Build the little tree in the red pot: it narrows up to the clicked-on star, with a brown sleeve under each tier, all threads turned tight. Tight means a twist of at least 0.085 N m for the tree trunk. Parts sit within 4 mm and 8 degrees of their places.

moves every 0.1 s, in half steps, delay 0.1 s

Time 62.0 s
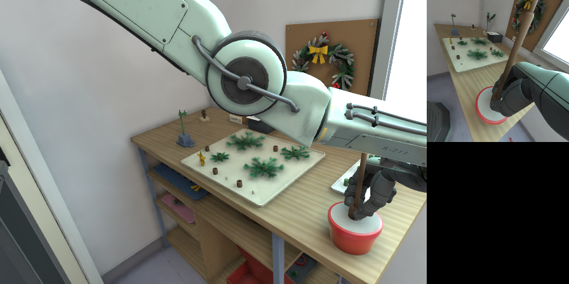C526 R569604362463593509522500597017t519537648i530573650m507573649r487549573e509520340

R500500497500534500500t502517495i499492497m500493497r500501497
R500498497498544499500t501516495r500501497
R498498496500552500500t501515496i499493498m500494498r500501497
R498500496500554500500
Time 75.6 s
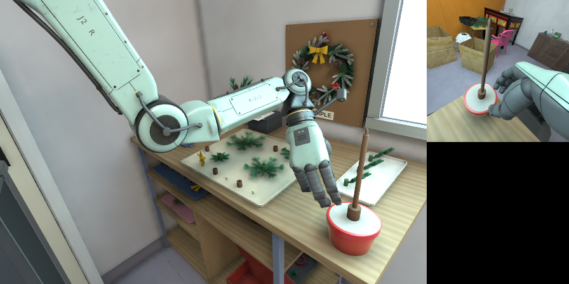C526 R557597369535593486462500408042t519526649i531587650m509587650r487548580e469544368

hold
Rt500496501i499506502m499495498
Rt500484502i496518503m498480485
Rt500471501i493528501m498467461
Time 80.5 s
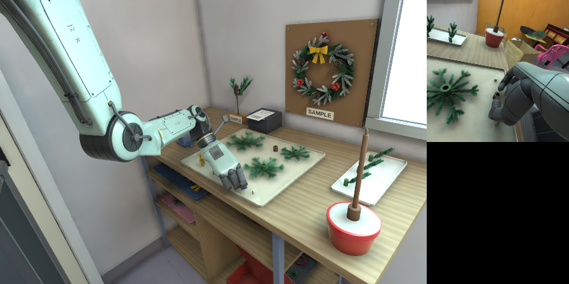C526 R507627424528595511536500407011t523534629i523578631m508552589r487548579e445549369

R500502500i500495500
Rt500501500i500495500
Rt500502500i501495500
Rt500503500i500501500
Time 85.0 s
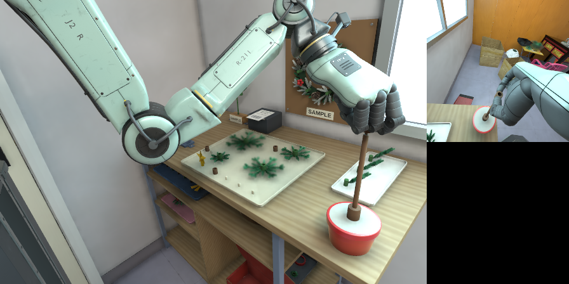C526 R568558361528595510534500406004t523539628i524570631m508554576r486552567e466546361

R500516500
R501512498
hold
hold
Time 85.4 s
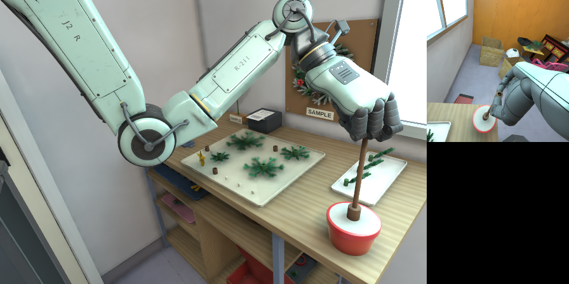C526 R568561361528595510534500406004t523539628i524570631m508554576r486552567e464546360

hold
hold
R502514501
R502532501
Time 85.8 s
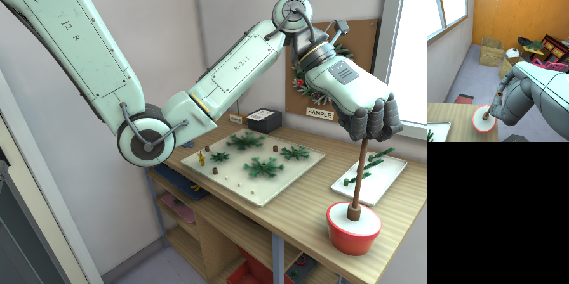C526 R568561361528595510534500406004t523539628i524570631m508554576r486552567e464546360

R500556500
R497572500
R497580500
R500582500
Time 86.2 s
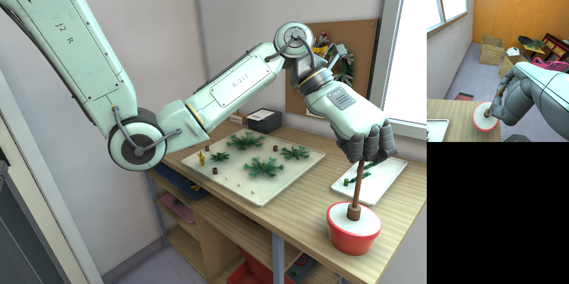C526 R568574361528595510534500406004t523539628i524570631m508554576r486552567e460547359

R500582500
R500580500
R498578499
R498572499
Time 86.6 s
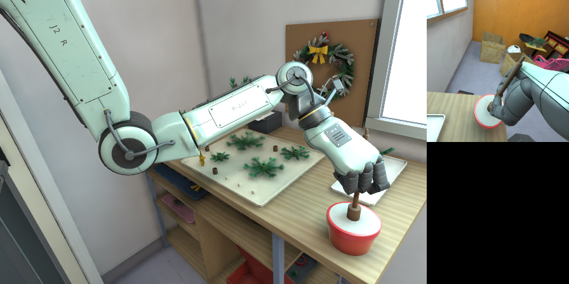C526 R568592361528596510534500406004t523539628i524570631m508554576r486552567e456548358

R500554500
R500536500t500504499i501496498
R500518500t500501500i500498500
R500506500t500499500i500501500
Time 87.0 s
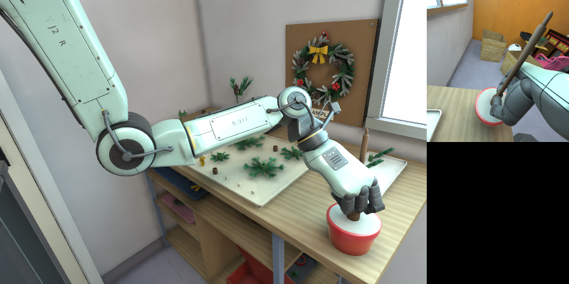C526 R568603361528595510534500406004t522539628i524570631m508554576r486552567e455549358

hold
Rt500499499i500501499
Rt500499500i500501500
Rt500496500i499503499
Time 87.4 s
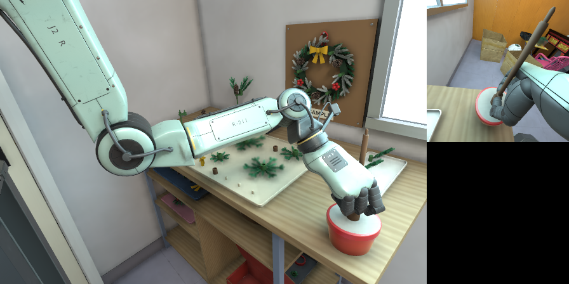C526 R568603361528595510534500406006t522537628i524571631m508554576r486552567e455549358

Rt500493501i499509500m500499504r500498503
Rt500495501i499508500m500498508r501497507
R494492498t500498500m500498509r501497508
R484478495t500502500i500501500m500500507r501498508
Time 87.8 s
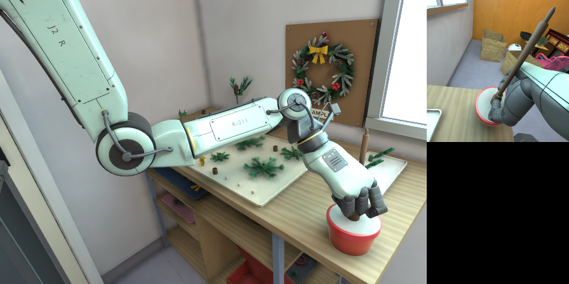C526 R568603361528595510534500406015t522531629i523580631m508552582r486549572e455549358

R468470495t500502500m500501506
R453468498500496500500r500500503
R449476526501486498500r500500502
R451490568501472498500m500500501
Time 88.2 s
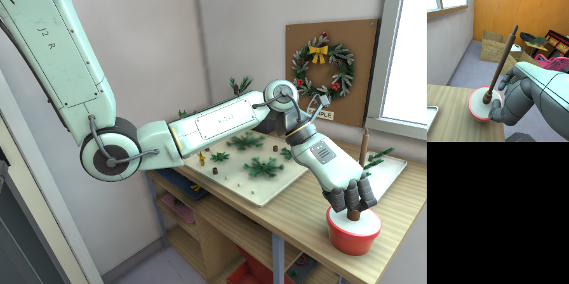C526 R560597361528595511536500407014t522533629i523580631m508552589r487548579e449549356

R458504600501464498500
R466512616501460498500
R470514624501458498500
R471514626503456500500
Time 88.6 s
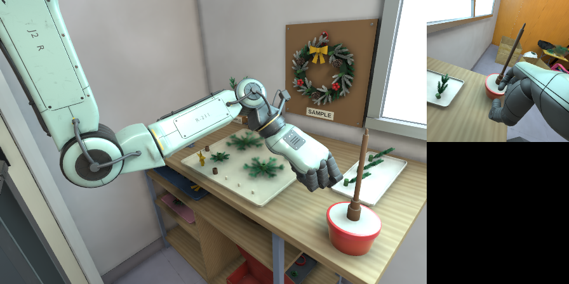C526 R551598383526595518560499420014t522533629i523580631m508552589r487548580e440550353

R471516626503456500500
R472516624503456500500
R471516626504456501500
R471514626504458501500
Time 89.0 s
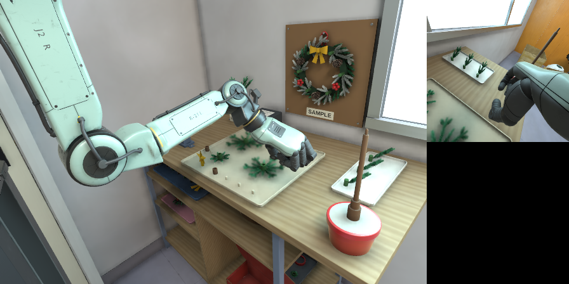C526 R544601410519595526582499443014t522533629i523580631m508552589r487548580e440550354

R471514626506458499500
R473514627506456499500
R471514626503456500500
R471514626503456500500
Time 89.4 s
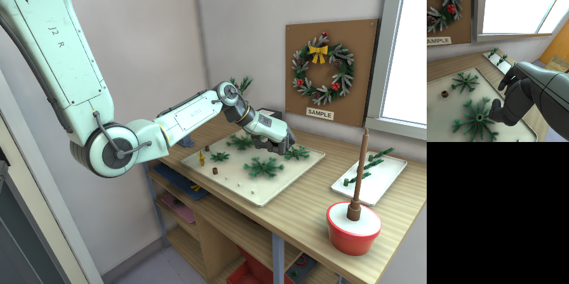C526 R537604438510594532596500471014t522533629i523580631m508552589r487548580e444550359

R473516627504456501500
R473514627504456501500
R470514627504458501500
R470516627504458501500
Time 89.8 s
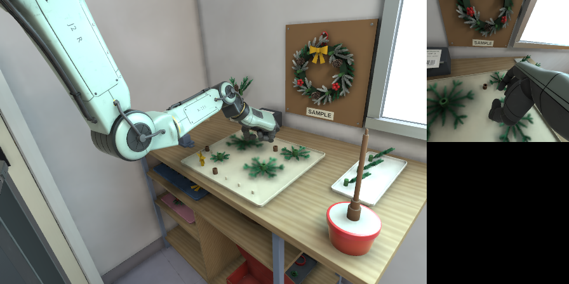C526 R531607465499594535600500504014t522533629i523580631m508552589r487548580e450548369

R475522618504460501500
R477530605504464501500
R484536574502474501500
R493536538502488501500
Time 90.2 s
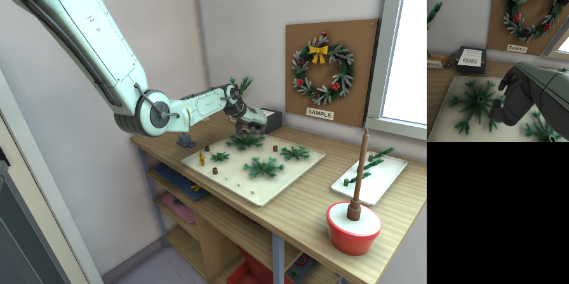C526 R524614491488593534595500533014t522533629i523580631m508552589r487548580e459542386

R497526513503496500500
R499512502
hold
hold
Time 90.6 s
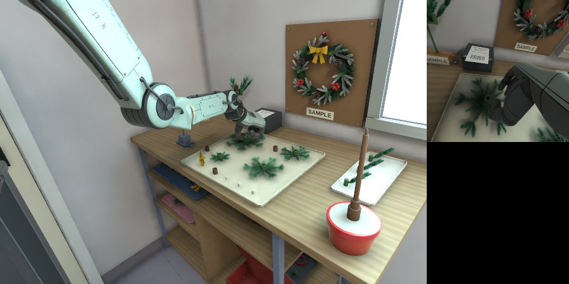C526 R524618492487593535594500534014t522533629i523580631m508552589r487548580e460541388

R502500501
hold
hold
hold
R495510509
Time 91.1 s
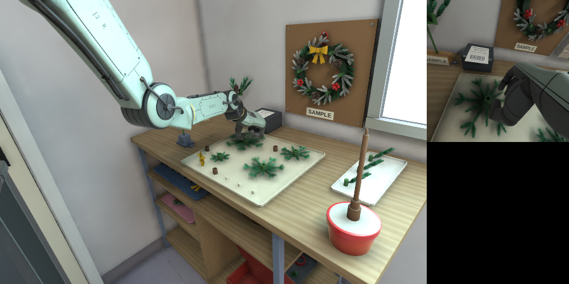C526 R524618493487593535594500534014t522533629i523580631m508552589r487548580e461541388

R491520518
R490528522
R490532522t500501500i500498500
R492528519t500505500i501495500
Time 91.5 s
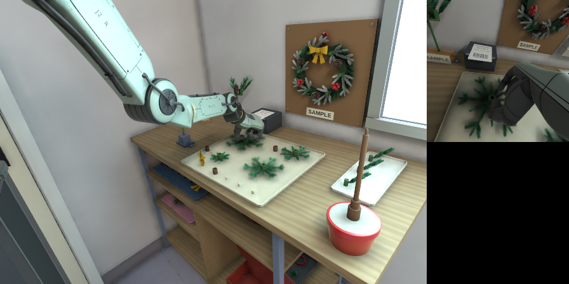C526 R522622496487593535594500534014t522533629i523580631m508552589r487548580e462539392

R496522512
R497512503i501495500
Ri500495500
Rt500496500i500495500
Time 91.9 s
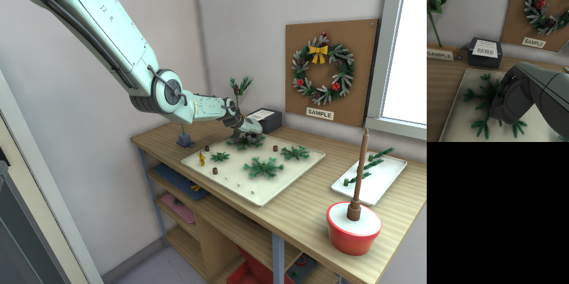C526 R521626499487593535594500534007t522537629i524575631m508552589r487548580e464536398

Rt500497500i500499500
Rt500501499i500499499m500500499r500500499
Rt501505498i501497497m500500496r500500496
Ri501496497
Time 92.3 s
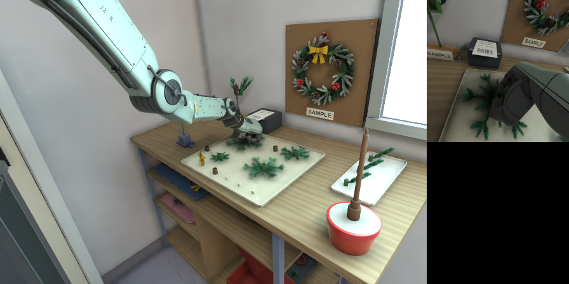C526 R521626499487593535594500534007t522536628i524572631m508552589r487548580e464536397

Rt500505498i501495498m500500496r500500496
Rm500500496r500500497
Rt500504499m500500496r500500497
R500498500t501505499i501495498m500500496r500500497
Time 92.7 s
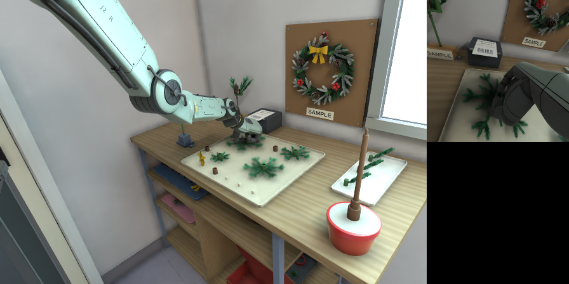C526 R521627499487593535594500534005t522538628i524571630m508552583r487548574e464536397

R500482500i501494498m500500496r500501497
R501464498t500504499i500495499m500500496r500501497
R505450484500504500500t500502499i500497499m500501497r500501497
R510444465500510500500t500502500m500501499r499502499
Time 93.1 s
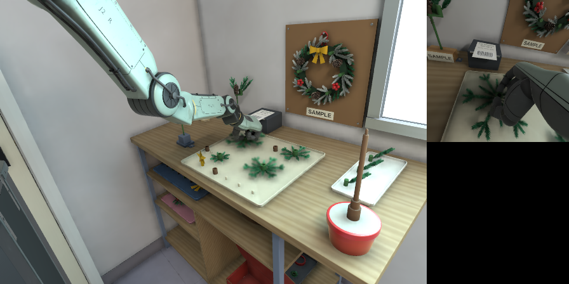C526 R521623499487593535594500534004t522538628i524571630m508552579r487549571e462538395

R517444444500518500500m500501501
R521446429500524500500t501503499
R525448415500528500500t501505498i501496498
R529444400499532502500m500500499r500500499
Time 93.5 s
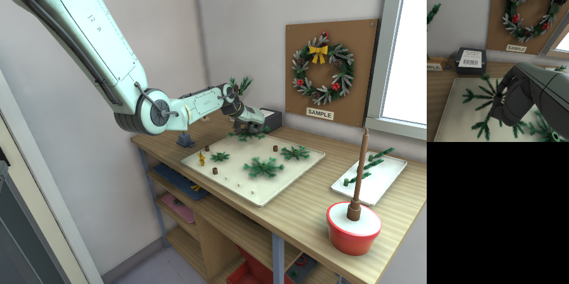C526 R524610487492593536597500522006t522537629i524571631m508554578r486551570e457544383

R532440390499536502500t501506498i501495498m500500498
R533438388500538500500r500501498
R533434391498536499500i501494497
R532430393497536500500m500500499
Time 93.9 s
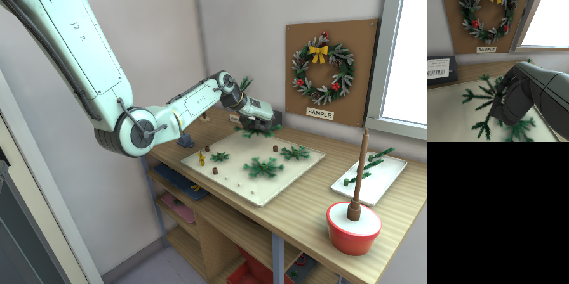C526 R531597464501593538600500497005t522538628i524571631m508554577r486551568e450548370

R531428394499536502500
R533426395498536499500
R533424398498534499500
R531420397497534500500
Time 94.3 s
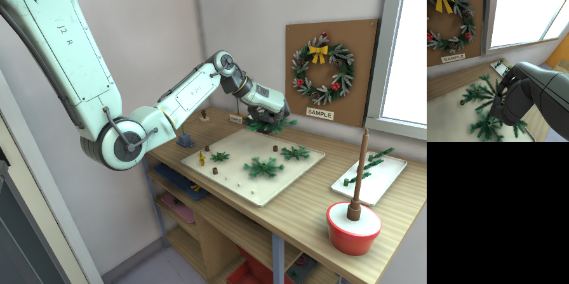C526 R539581441511593536596500470005t523538628i524571631m508554576r486552568e447549362

R530420399497534500500
R532422400497534500500
R534424397497536500500
R534428394499536502500
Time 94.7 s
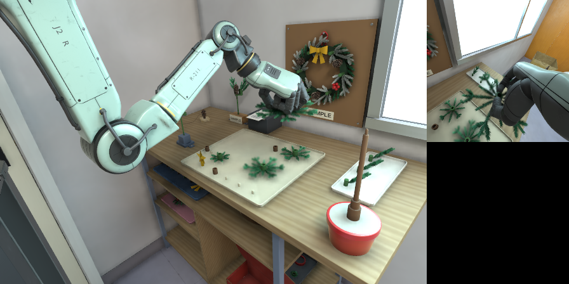C526 R545564419519593532585500448005t523538628i524571631m508554576r486552568e448549361

R535434389497538500500
R534442387497540500500
R537456384498540499500
R539474378498542499500
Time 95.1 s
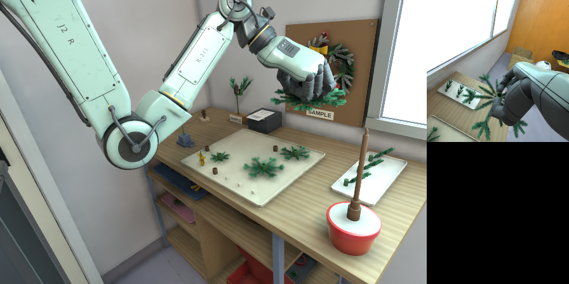C526 R553550395527593526568501426005t523538628i524571631m508554576r486552568e455548363

R539492378497542500500
R536508385497540500500
R529520406497532500500
R520524439498522499500
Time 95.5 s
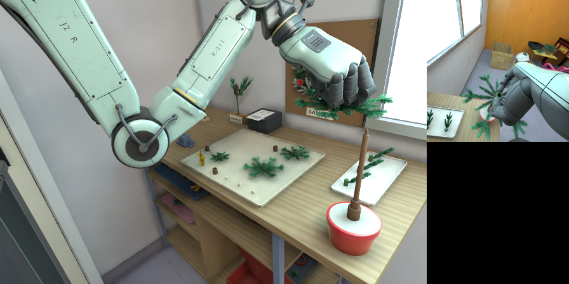C526 R561547369533593517543501410005t523538628i524571631m508554576r486552568e461547361

R509522469498512499500
R503512490i501495498
Rt500504498
Rt500502499i500497499m500500501
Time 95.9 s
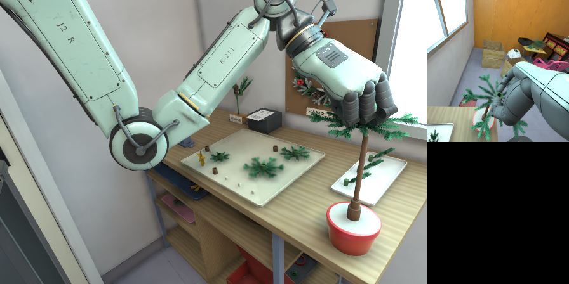C526 R563551360535593513534501406005t523538628i524571631m508554576r486552568e461547359

R501500498m500500502r500499502
Rm500499503r500499503
Rm500499503r500499503
hold
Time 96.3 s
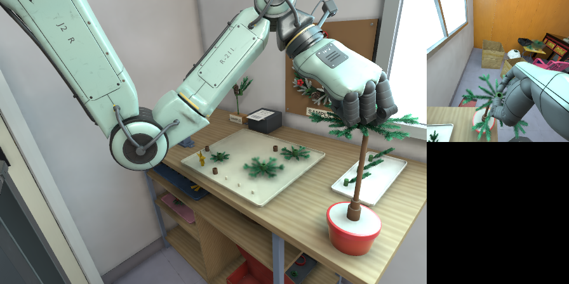C526 R563551360535593513534500406005t522537628i524571631m508553578r486551569e461547359

hold
R518504507
R532510511
R524514509
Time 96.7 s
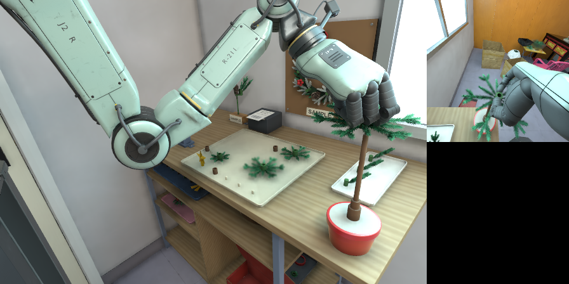C526 R566552361535593513534500406005t522537628i524571631m508553580r486551571e462547360

R507516503
R500516500m500500501r500499501
R498516499
R498518499
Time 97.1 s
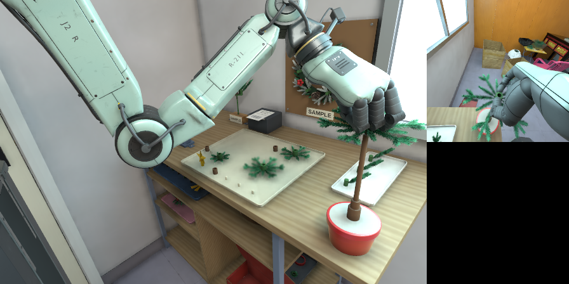C526 R568556361535593513534500406005t522537628i524571631m508553580r486550571e463547360

R500518500
hold
hold
hold
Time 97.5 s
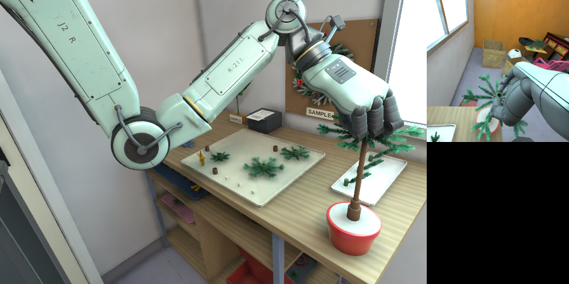C526 R568559361535593513534500406005t522537628i524571631m508553580r486550572e461547359

hold
R500500500
R500510500
R500528500
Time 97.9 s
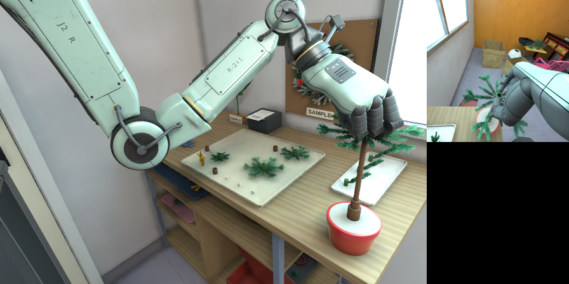C526 R568559361535593513534500406005t522537628i524571631m508553580r486550572e461547359

R500550500
R500570500
R497584500
R499588502t501504499i501496498m500500499r500501499
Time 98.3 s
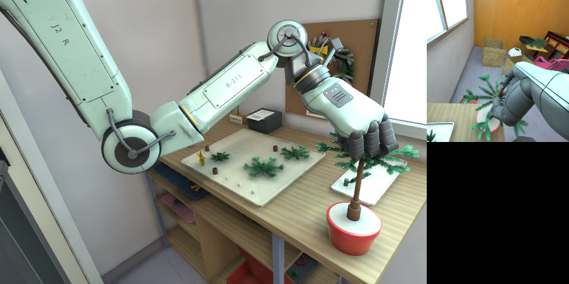C526 R568571361535593513534500406005t522537628i524571631m508553580r486550572e457548358

R500588500i501495498m500501498r500501498
R500586500t501505499m500501497r500501497
R497574500t501506498i501494497m500501497
R497552500r500501498
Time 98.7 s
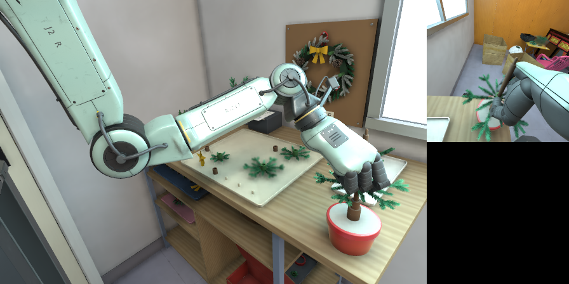C526 R568591361534593513534500406005t522538629i524571631m508554578r486551569e453549357

R500530500t500503499i500497499m500500499r500501500
R500514500t500499500i500499500m500500502r500500501
Ri500501500
Rt500499500r500499501
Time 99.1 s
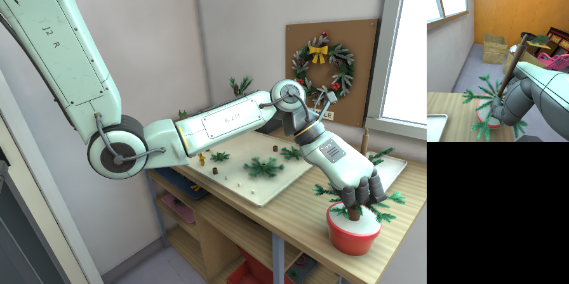C526 R568596361535593513534500406006t522537629i524571631m508554578r486551569e452549357

Rt500499500i500501500
Rt500498500i500501500
Rt500494502i499506500
Rt500493500i499510499m500499505r500499505
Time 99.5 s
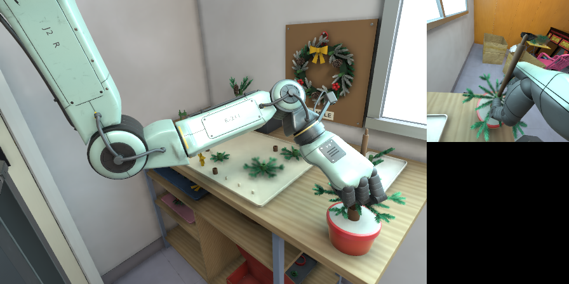C526 R568596361535593513534500406009t522535629i524573631m508554579r486551570e452549357

R496494499t500496500i499508499m500499507r500499506
R487482494t500499499i500503500m500500507r501498507
R472472493t500502499m500500506r501499505
R455470492500502500500t500503500
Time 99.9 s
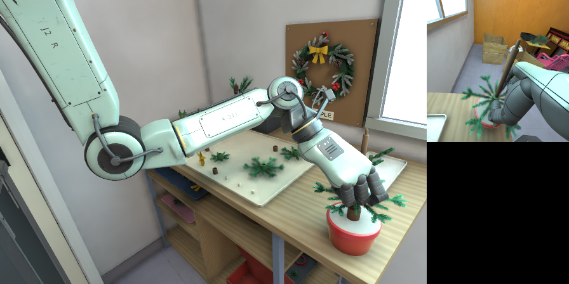C526 R565593360535593513534500406017t522530629i523581630m508553587r487549577e449549356

R438476507499508502500i500499500r500500502
R424492537499514502500
R420508564499518502500m500500501
R421520583500520503500
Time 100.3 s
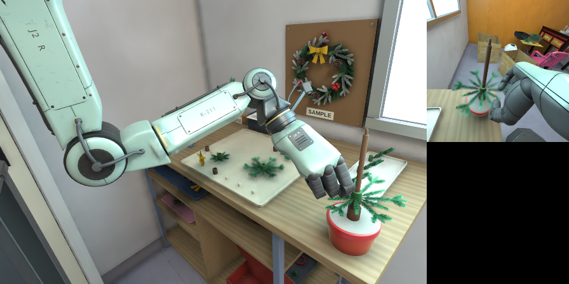C526 R551590365535593510527500404015t522533629i523580630m508553589r487549579e442550354

R422526591500518503500
R419530594499508504500
R419530594501498506500
R418530596501490506500
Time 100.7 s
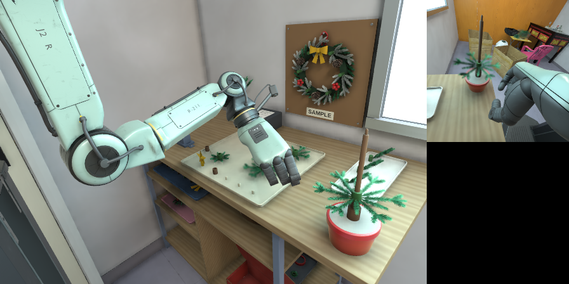C526 R534595384535593505517499401014t522533629i523580630m508553590r487549579e440550354

R418530596502482504500
R418530596502476504500
R419530594501470506500
R420530597501462506500
